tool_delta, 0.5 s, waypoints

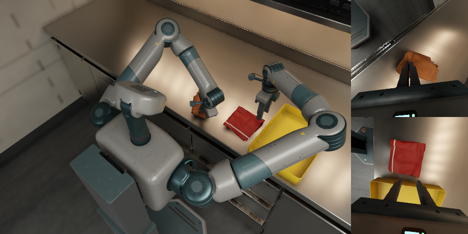R 331 1028 838, 0 100 0, 67 0 74, 50. L 54 1108 947, -18 86 47, -29 -50 81, 4. Base. Camera 2060, -6 77 63, 100 7 0

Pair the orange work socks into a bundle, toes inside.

R501500500500499500500 L501499500500500500501 B500500500
